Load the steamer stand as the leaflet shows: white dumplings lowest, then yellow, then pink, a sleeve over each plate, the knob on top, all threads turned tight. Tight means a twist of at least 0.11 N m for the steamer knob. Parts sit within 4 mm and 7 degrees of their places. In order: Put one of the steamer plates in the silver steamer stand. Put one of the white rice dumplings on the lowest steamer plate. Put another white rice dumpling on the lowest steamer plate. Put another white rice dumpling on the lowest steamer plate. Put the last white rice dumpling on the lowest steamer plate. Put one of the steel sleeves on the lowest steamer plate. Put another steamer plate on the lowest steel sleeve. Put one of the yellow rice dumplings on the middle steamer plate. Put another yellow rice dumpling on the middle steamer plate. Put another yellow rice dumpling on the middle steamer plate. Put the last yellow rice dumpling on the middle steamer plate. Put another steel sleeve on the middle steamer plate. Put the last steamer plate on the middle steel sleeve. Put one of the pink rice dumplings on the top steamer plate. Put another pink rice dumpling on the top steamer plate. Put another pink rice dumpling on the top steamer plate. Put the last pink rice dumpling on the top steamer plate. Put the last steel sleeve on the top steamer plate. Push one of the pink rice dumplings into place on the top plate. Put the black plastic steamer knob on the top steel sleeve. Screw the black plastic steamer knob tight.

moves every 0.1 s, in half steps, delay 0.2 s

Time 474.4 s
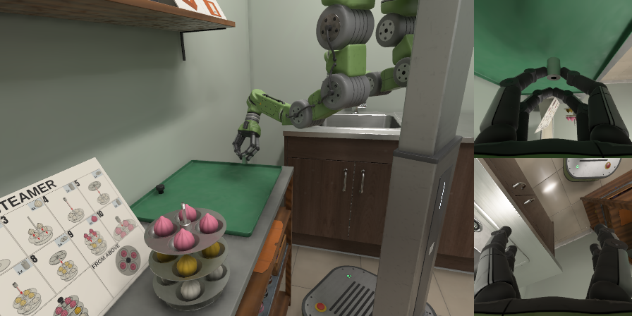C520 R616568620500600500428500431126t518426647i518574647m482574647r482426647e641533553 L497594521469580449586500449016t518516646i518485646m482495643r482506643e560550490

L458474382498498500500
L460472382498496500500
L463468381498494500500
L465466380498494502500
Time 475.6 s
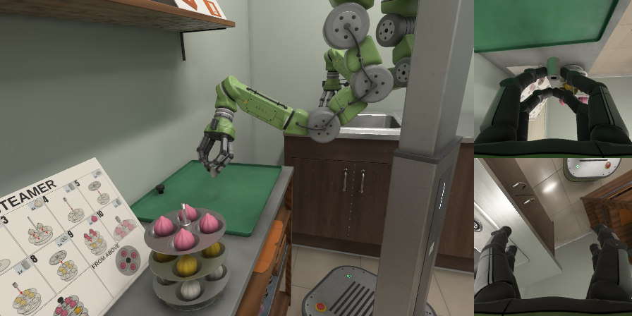C520 R616568620500600500428500431126t518426647i518574647m482574647r482426647e641533553 L477573447474580446590500456016t518516646i518485646m482495643r482506643e563551469

L485458378498496502500t500482492i499523490m500513493
L487456378500496502500
L487458378500496500500
L489458378498496500500
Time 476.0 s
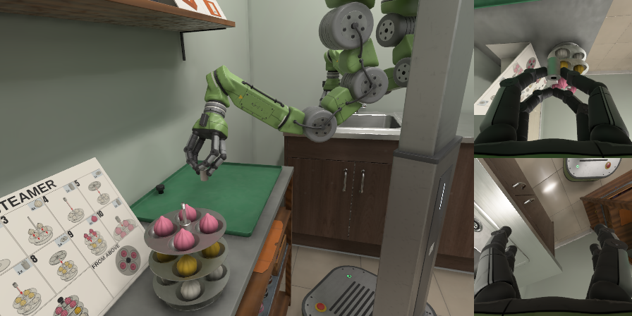C520 R616568620500600500428500431126t518426647i518574647m482574647r482426647e641533553 L473564420476580445591500459016t518516646i518485646m482495643r482506643e555549464

L489460378
L490466380498498502500
L491478398500496502500
L494490420
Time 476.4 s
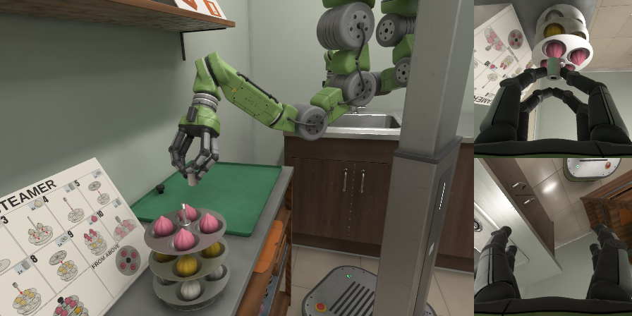C520 R616568620500600500428500431126t518426647i518574647m482574647r482426647e641533553 L471556394477580445592499461016t518516646i518484646m482495643r482506643e545544453

L497504454i499524489
L500514482
L501512496i499524489
Li499524489
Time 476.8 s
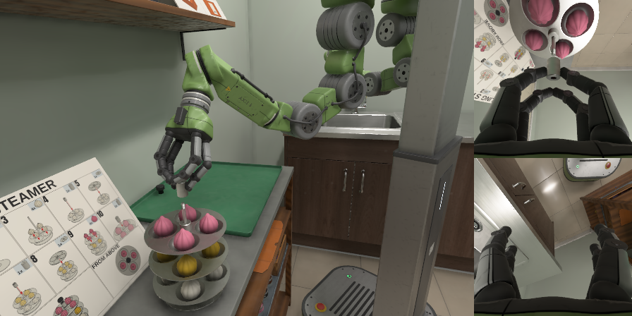C520 R616568620500600500428500431126t518426647i518574647m482574647r482426647e641533553 L469555380478580445593500462016t518516646i518484646m482495643r482506643e542543448

Li499524489
Li499524490e516472509
Li499524490e516472509
Li499524490e514476509
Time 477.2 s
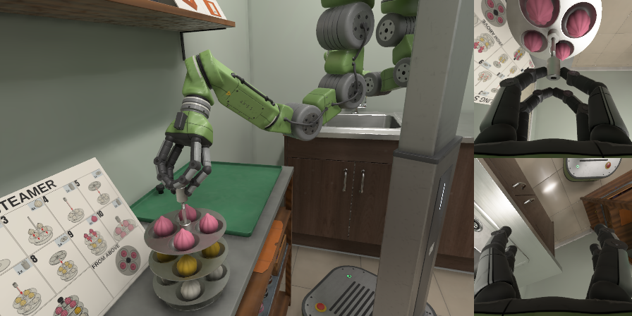C520 R616568620500600500428500431126t518426647i518574647m482574647r482426647e641533553 L469557380477580445593500462016t518516646i518485646m482495643r482506643e542543448

Li499524489
Li499524489
Li499524489
Li499524489
Li498524489
Li498524489
L504498501i498524489
L505498503i498524489
Li498524489e514478509
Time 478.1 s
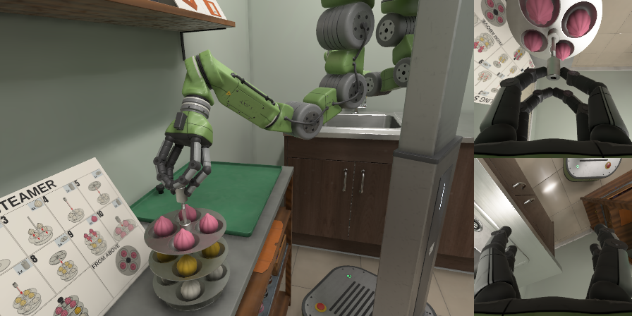C520 R616568620500600500428500431126t518426647i518574647m482574647r482426647e641533553 L469557379477580445593500462016t518516646i518484646m482495643r482506643e542542448

Li498524489
Li498524489e509486506
Li498524489
L504500499i498524489
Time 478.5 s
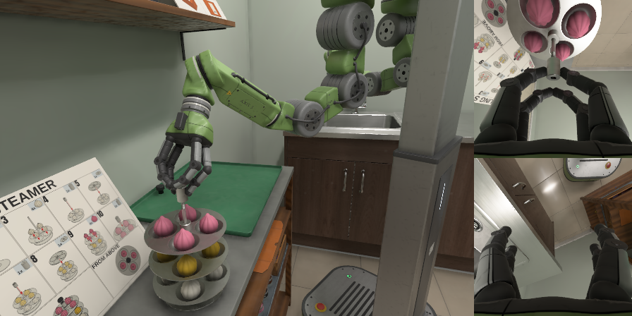C520 R616568620500600500428500431126t518426647i518574647m482574647r482426647e641533553 L469557380477580445593500462016t518516646i518484646m482495643r482506643e543540449

L504502499i498524489
L504506499i498524489
L502508500i498524489
L502510500i498524489
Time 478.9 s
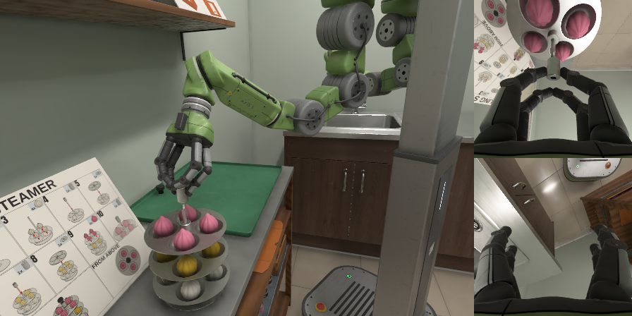C520 R616568620500600500428500431126t518426647i518574647m482574647r482426647e641533553 L469557380477580445593500462016t518516646i518484646m482495643r482506643e544541449

L502510500i498524489
L504508499i498524489
L504504499i498524489
Li498524489
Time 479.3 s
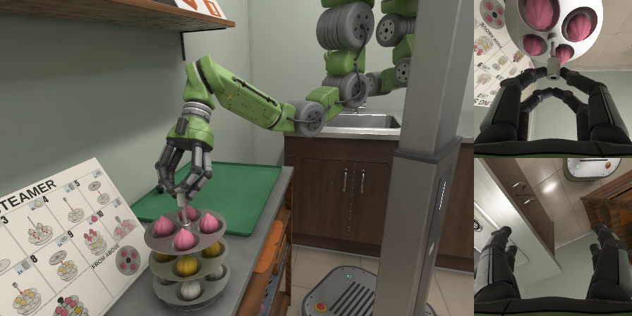C520 R616568620500600500428500431126t518426647i518574647m482574647r482426647e641533553 L469560380477580445593500462016t518516646i518484646m482495643r482506643e544542450

Li498524489
Li498524489
L502502500i498524489
L502516500i498524489
L504532499i498524489
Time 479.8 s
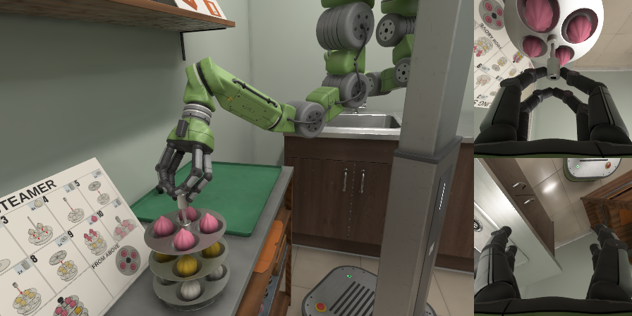C520 R616568620500600500428500431126t518426647i518574647m482574647r482426647e641533553 L469560380477580445593500462016t518516646i518484646m482495643r482506643e544542450

L504536499i498524489
L504532499i498524489
L504516499i498524489
Li498524489
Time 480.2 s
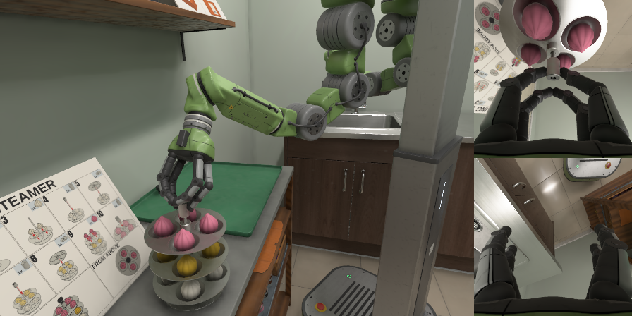C520 R616568620500600500428500431126t518426647i518574647m482574647r482426647e641533553 L469568380477580445593500462016t518516646i518484646m482495643r482506643e546545450

Li498524489
Li498524489
Li498524489
Li498524489
Li498524489
Li497524489
Lt500488495i498518493m500509496r500490496
Lt500496499i499505499m500503499r500497499
Lt500501500i500499500m500499500r500501500
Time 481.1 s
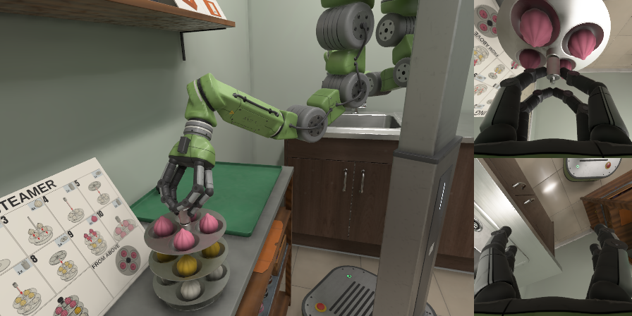C520 R616568620500600500428500431126t518426647i518574647m482574647r482426647e641533553 L469569380477580445593500462016t518516646i518484647m482495643r482506643e546545451

Lt500501500i500499500m500499500r500501500
L502500500t500502500i500499500m500498500r500502500
Lt500502500i500499500m500498500r500502500
Lt500506500i500495499m500491501r500509501
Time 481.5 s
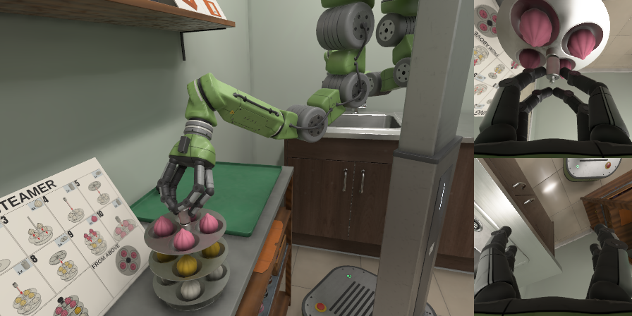C520 R616568620500600500428500431126t518426647i518574647m482574647r482426647e641533553 L469569380477580445593500462021t518518647i518481647m482492643r482508643e546545451

Lt500510500i500490499m500483502r500516502
Lt500508500m500483503r500516503
Li500494500r500512502
Lm500493501r500507501
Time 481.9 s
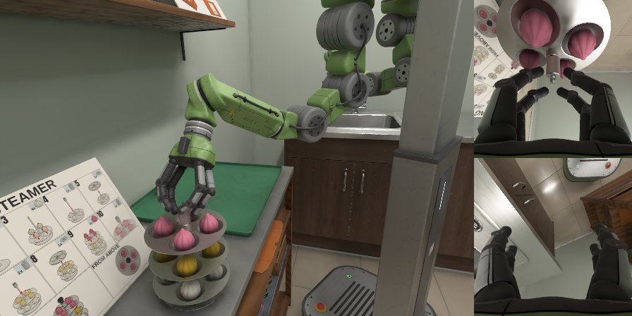C520 R616568620500600500428500431126t518426647i518574647m482574647r482426647e641533553 L469569380477580445593500462039t518527647i518473646m482477646r482522646e546545451

hold
L505494503
L509478516
L517460531
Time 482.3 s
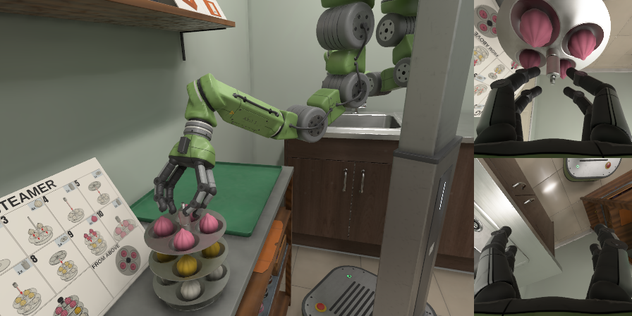C520 R616568620500600500428500431126t518426647i518574647m482574647r482426647e641533553 L470568380477580445593500462040t518528647i518472647m482472646r482527646e546545451

L521446545
L522442549500506500500
L515456534504522497500
L507472515507540494500
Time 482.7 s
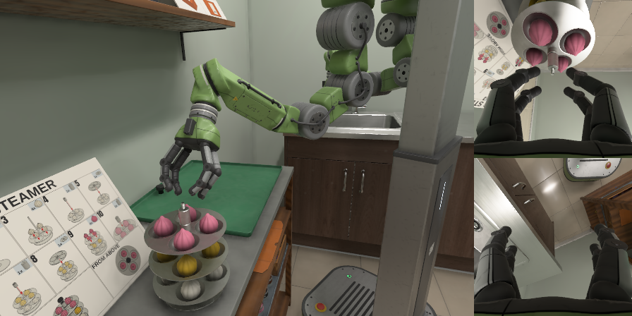C520 R616568620500600500428500431126t518426647i518574647m482574647r482426647e641533553 L473558389476580445592500460040t518528647i518472647m482472646r482527646e549543454

L498484500509560494500
L494492493511578492500
L492496489510586488500
L489496488507588486500
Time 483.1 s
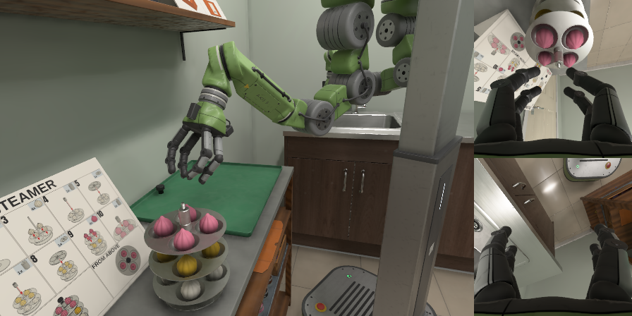C520 R616568620500600500428500431126t518426647i518574647m482574647r482426647e641533553 L472554391458585468560499420040t518528647i518472647m482472646r482527646e551541451

L489496488507588486500
L487498486503588487500
L487500486499588486500
L487500486497588486500
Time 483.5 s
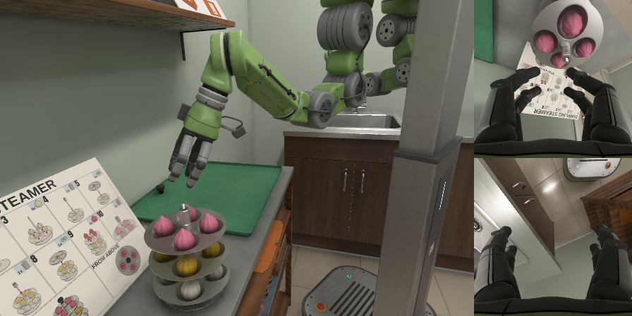C520 R616568620500600500428500431126t518426647i518574647m482574647r482426647e641533553 L469554389458591501497500400040t518528647i518472647m482472646r482527646e546531439

L487498486495588487500
L487500488493588487500
L486500491492588489500
L486500491490588492500e448450468
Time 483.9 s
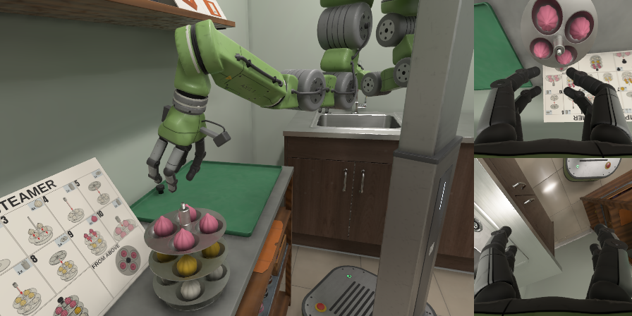C520 R616568620500600500428500431126t518426647i518574647m482574647r482426647e641533553 L466555386476595521435501424040t518528647i518472647m482472646r482527646e535516427

L488500490487588497500e448468474
L488502490487588497500e452472483
L488502492487590498500e455474491
L488504492486590501500e463484497
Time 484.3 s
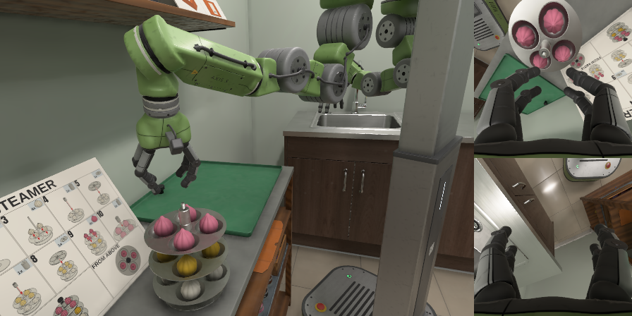C520 R616568620500600500428500431126t518426647i518574647m482574647r482426647e641533553 L463556384496597523402501481040t518528647i518472647m482472646r482527646e524506421

L490506492486588503500
L491506494487588505500
L491510494487588507500
L493514495489586508500
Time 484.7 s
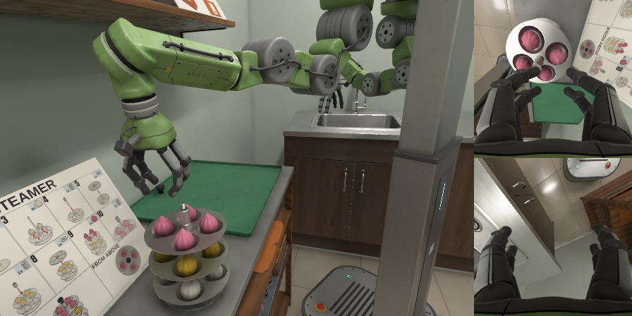C520 R616568620500600500428500431126t518426647i518574647m482574647r482426647e641533553 L460557382506599514408500539040t518528647i518472647m482472646r482527646e517501422

L495520497490584510500
L498524498492580510500
L500528498494574509500
L502532500496562509500
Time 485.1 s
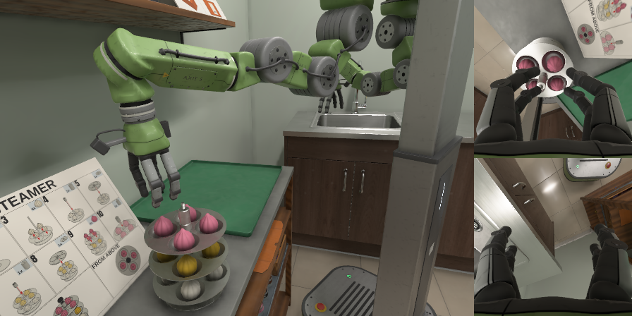C520 R616568620500600500428500431126t518426647i518574647m482574647r482426647e641533553 L459562381505600503450500587040t518528647i518472647m482472646r482527646e518503425

L504532501497540507500
L502524500499518504500
L502512500500506502500
hold
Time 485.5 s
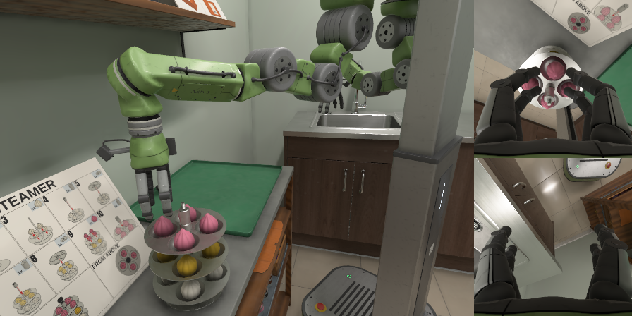C520 R616568620500600500428500431126t518426647i518574647m482574647r482426647e641533553 L458569381500600500481500598040t518528647i518472647m482472646r482527646e520508427

hold
hold
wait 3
L504510499e500514500
Re500498500 L504522499e500532500
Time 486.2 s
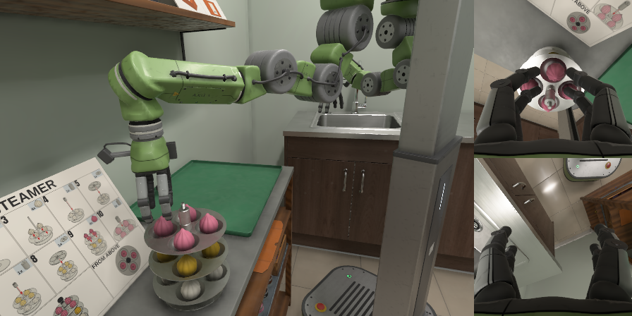C520 R616568620500600500428500431126t518426647i518574647m482574647r482426647e641533553 L458569381500600500481500598040t518528647i518472647m482472646r482527646e520508427

L504530499e500538500
L502528500e500532500
L502526502e500526500
L502518502e500516500
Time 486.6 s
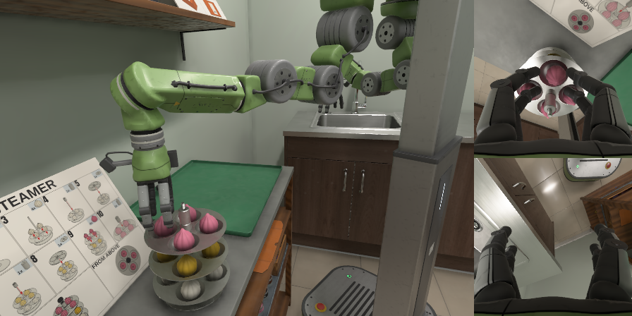C520 R616568620500600500428500431126t518426647i518574647m482574647r482426647e641533553 L458575381501600500481500598040t518528647i518472647m482472646r482527646e520515427

L504510501e502504500
L504502499e500500500
hold
hold
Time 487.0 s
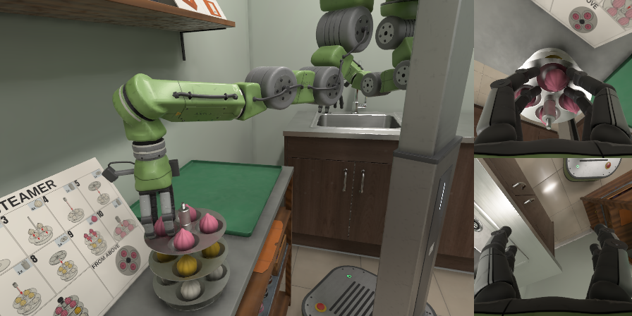C520 R616568620500600500428500431126t518426647i518574647m482574647r482426647e641533553 L458578381500600500481500598040t518528647i518472647m482472646r482527646e520517427

Lt500497500i500503500m500502500r500498500
Lt500491500i500508500m500508500r500493500
Lt500488500i500512500m500512500r500489500
Lt500488500i500512500m500512500r500489500
Lt500495500i500511500m500511500r500489500
Lt500500499i500502500m500499500r500501500
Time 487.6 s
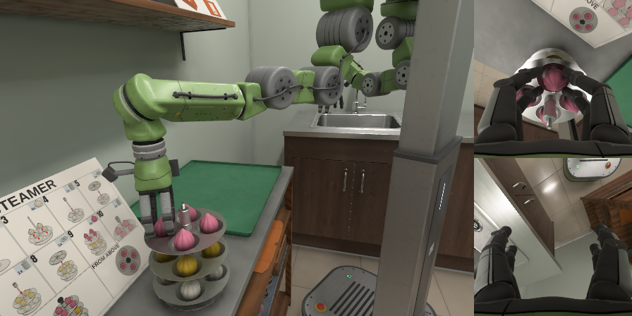C520 R616568620500600500428500431126t518426647i518574647m482574647r482426647e641533553 L458578381500600500481500598020t518517647i518482647m482481647r482519646e520517427

Lt500496498i500504498m500506498r500495498
Lt500494498i500505497m500507497r500493497
Lm500508497
L502496502
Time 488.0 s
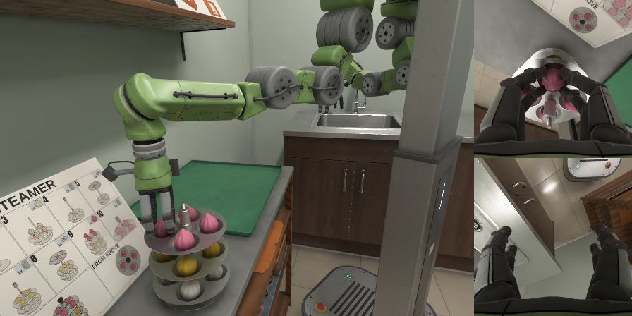C520 R616568620500600500428500431126t518426647i518574647m482574647r482426647e641533553 L458578381500600500481500598016t519516646i518484647m482482647r482518647e520517427

Li500505498
L502494500
L504492499
hold
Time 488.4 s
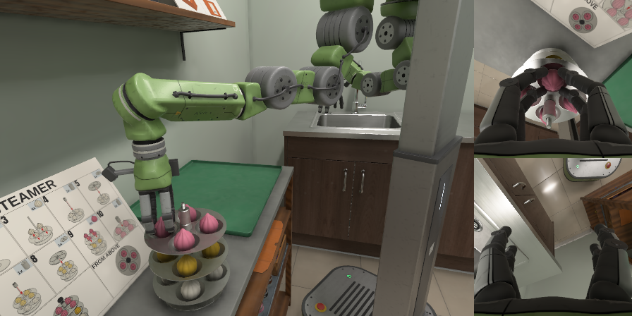C520 R616568620500600500428500431126t518426647i518574647m482574647r482426647e641533553 L458578381500600500481500598014t519514646i518485646m482483646r482518646e520517427

hold
L502500500
hold
hold
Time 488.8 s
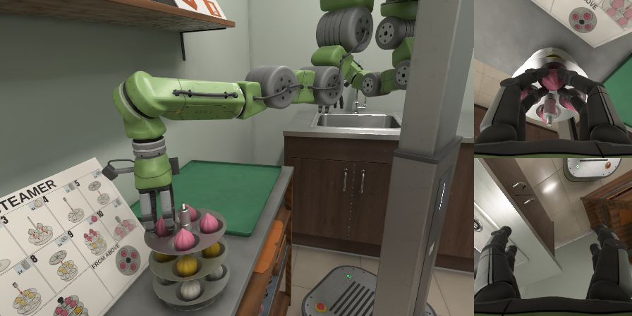C520 R616568620500600500428500431126t518426647i518574647m482574647r482426647e641533553 L458577381500600500481500598011t519513646i518487645m482485646r482516646e520517427

Lr500497499
Lt500501500i500499500m500500499r500499500
Lt500507500i500494501m500495500r500504500
Lt500511501i500490501m500491501r500508501
Lt500510501i500490501m500491501r500508501
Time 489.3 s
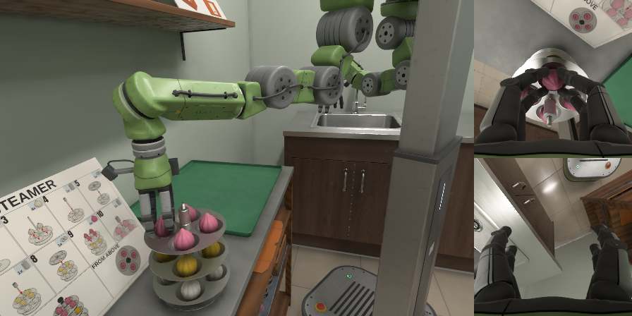C520 R616568620500600500428500431126t518426647i518574647m482574647r482426647e641533553 L458578381500600500481500598013t519514646i518485645m482484645r482516646e520517427

Lm500494501
hold
Li500499500
L502494502
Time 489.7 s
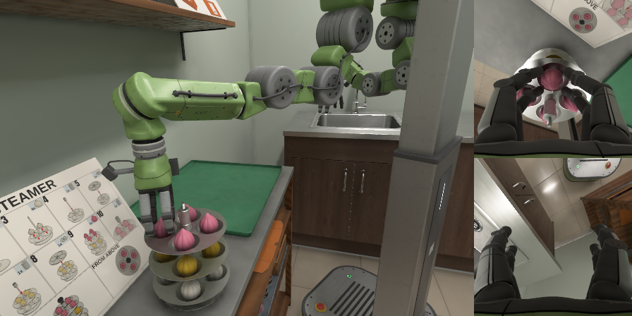C520 R616568620500600500428500431126t518426647i518574647m482574647r482426647e641533553 L458578381500600500481500598033t519524647i518476646m482476646r482524647e520517427

L502476502
L504456499
L504454499
L504464499
L502480502
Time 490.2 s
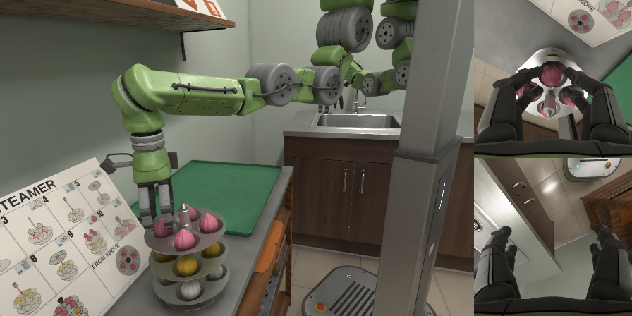C520 R616568620500600500428500431126t518426647i518574647m482574647r482426647e641533553 L458572381500600500481500598033t519524647i518476646m482476647r482524647e520514427

L502492500
hold
hold
hold
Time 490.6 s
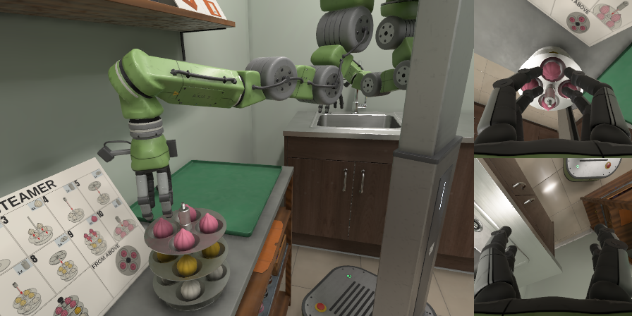C520 R616568620500600500428500431126t518426647i518574647m482574647r482426647e641533553 L458568381500600500481500598033t519524647i518476646m482476647r482524647e520512427

L501480504500498502500t500499500r500499500
L498468513500492500500i500501500m500501500
L492476538500476498500
L481492567502458498500
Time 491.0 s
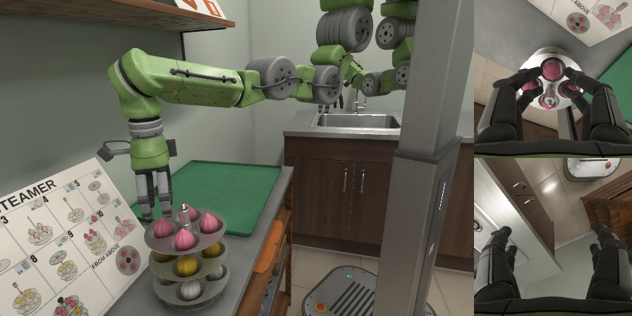C520 R616568620500600500428500431126t518426647i518574647m482574647r482426647e641533553 L458566382500600500480500598032t519524647i518476646m482476647r482524647e520511427

L472510593502442498500
L469522606502432498500
L470530612502430498500
L472532612502428498500
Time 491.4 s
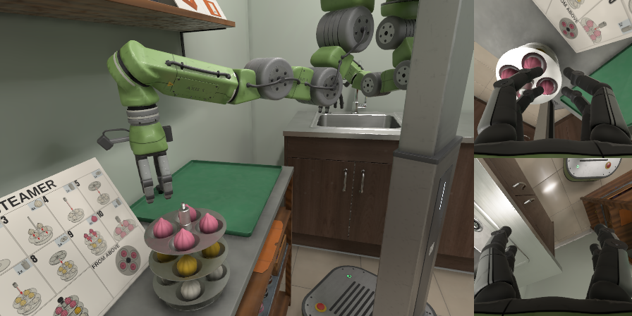C520 R616568620500600500428500431126t518426647i518574647m482574647r482426647e641533553 L453566398501600501447500585031t519523647i518477646m482477646r482523647e518516437

L474534611504428499500
L474534611504428499500
L473536610504428499500
L472536612504426501500
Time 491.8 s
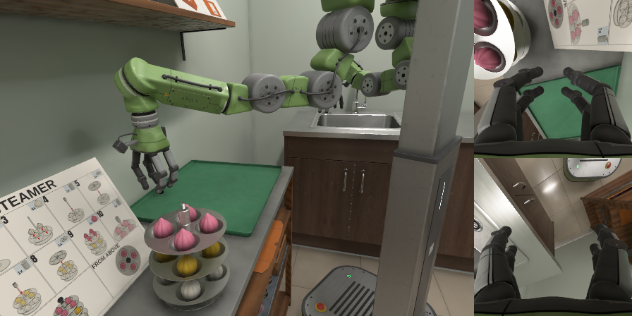C520 R616568620500600500428500431126t518426647i518574647m482574647r482426647e641533553 L446574423502600503411500545031t519523647i518477646m482477646r482523647e516526448

L472536612504426501500
L473534610502428502500
L474534611502428502500
L474536611504428501500
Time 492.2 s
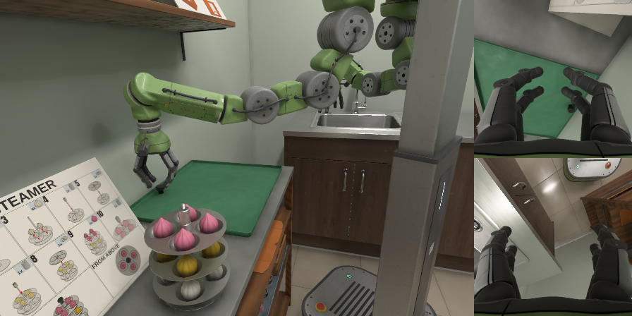C520 R616568620500600500428500431126t518426647i518574647m482574647r482426647e641533553 L439582448500600506400500491031t519523647i518477646m482477646r482523647e514534458

L473534610505428503500
L473536610503426504500
L474536611503426504500
L473538610503428504500
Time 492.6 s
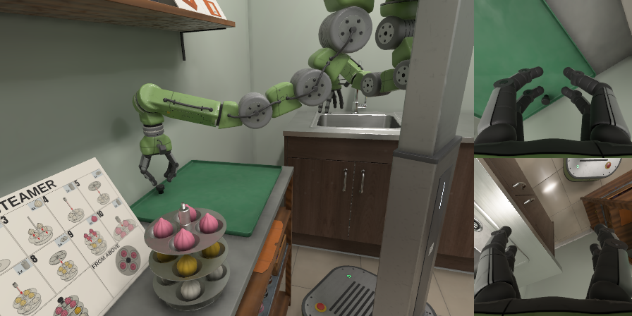C520 R616568620500600500428500431126t518426647i518574647m482574647r482426647e641533553 L432590473496600506420500441031t519523647i518477646m482477646r482523647e511538470

L477538597503436504500
L480538582503446504500
L488532551503466504500
L496522521501484504500
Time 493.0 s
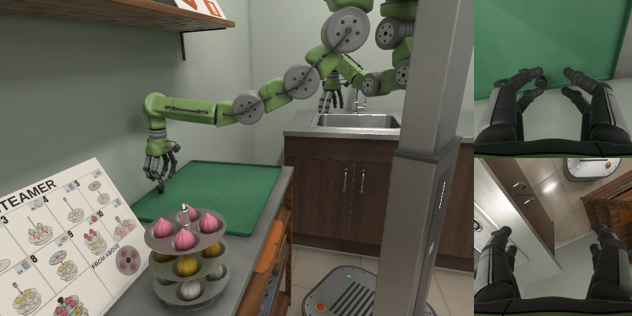C520 R616568620500600500428500431126t518426647i518574647m482574647r482426647e641533553 L426599495492600504459500409031t519523647i518477646m482477646r482523647e507534481

L501510504500494502500
hold
R502500500
hold
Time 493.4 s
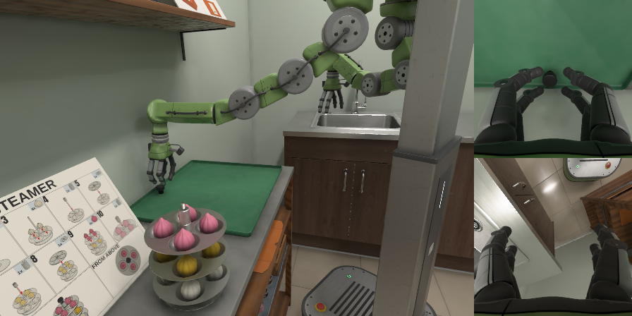C520 R616568620500600500428500431126t518426647i518574647m482574647r482426647e641533553 L425604500490599503470500405031t519523647i518477646m482477646r482523647e506533482

hold
hold
hold
L492502510504500509500e507490503
L482508520506500519500e511502504
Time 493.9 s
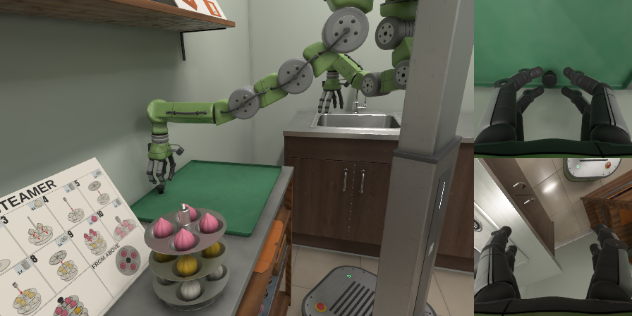C520 R616568620500600500428500431126t518426647i518574647m482574647r482426647e641533553 L425604500490599503470500405031t519523647i518477646m482477646r482523647e506534482

L485522515505500515500e509504504
L495536507502500508500e498502502
L498532502e495494503
L502526500e492492502
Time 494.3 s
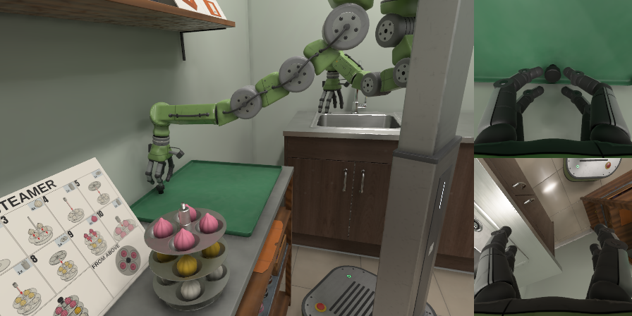C520 R616568620500600500428500431126t518426647i518574647m482574647r482426647e641533553 L421608503481598506470500405031t519523647i518477646m482477646r482523647e507533483

L502512500e494494501
hold
L504498499
hold
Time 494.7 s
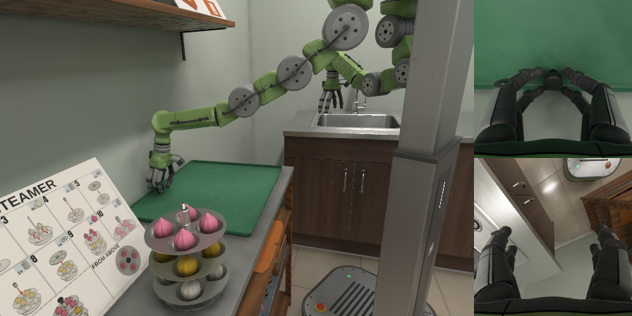C520 R616568620500600500428500431126t518426647i518574647m482574647r482426647e641533553 L421613504480598506470500405031t519523647i518477646m482477646r482523647e507532483

hold
Lt500497500i500502500m500502500r500497500
Lt500495500i500504500m500505500r500495500
Lt500495500i500504500r500495500
Lt500495500i500504500m500505500r500495500
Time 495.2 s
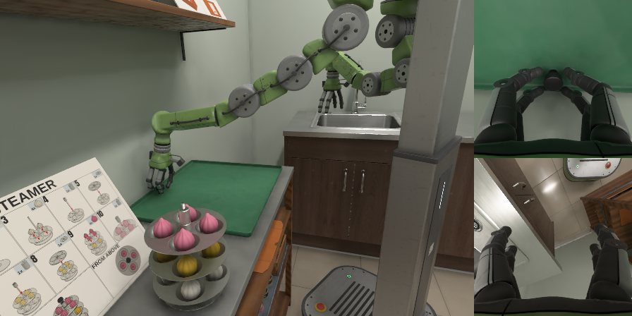C520 R616568620500600500428500431126t518426647i518574647m482574647r482426647e641533553 L421613504480598506470500405027t519521647i518478646m482478646r482521647e507532483

Lt500495500i500504500m500505500r500495500
Lt500495500i500504500m500505500r500495500
Lt500495500i500504500m500505500r500495500
Lt500498500i500504500m500502500r500495500
